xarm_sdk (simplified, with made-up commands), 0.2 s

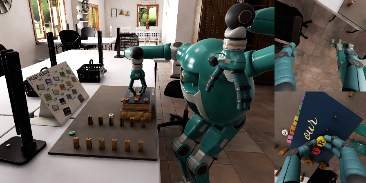R 409 -125 873, -2 1 -100, -100 -9 2, 16, tips 0 -16 145, 12 17 146, -12 18 147. L 319 424 1053, 0 0 -100, 0 -100 0, 126, tips 0 75 145, 12 -74 147, -12 -74 147. Base. Camera 776 847 1275, -33 -88 -35, -94 35 1
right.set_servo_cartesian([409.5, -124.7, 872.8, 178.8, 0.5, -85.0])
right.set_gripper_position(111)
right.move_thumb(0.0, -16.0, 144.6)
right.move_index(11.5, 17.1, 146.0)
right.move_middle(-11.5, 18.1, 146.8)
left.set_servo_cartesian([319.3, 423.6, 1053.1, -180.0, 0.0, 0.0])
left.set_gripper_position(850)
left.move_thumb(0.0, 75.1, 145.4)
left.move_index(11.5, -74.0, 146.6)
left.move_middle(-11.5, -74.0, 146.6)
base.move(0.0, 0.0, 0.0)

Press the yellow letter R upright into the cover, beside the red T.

right.set_servo_cartesian([409.5, -124.7, 866.8, 178.7, 0.4, -85.0])
right.set_gripper_position(12)
right.move_thumb(0.0, 15.0, 127.5)
right.move_index(11.5, -8.8, 134.0)
right.move_middle(-11.5, -10.8, 132.9)
left.set_servo_cartesian([319.4, 423.5, 1053.0, -180.0, 0.0, 0.0])
base.move(-0.1, -0.1, 0.0)
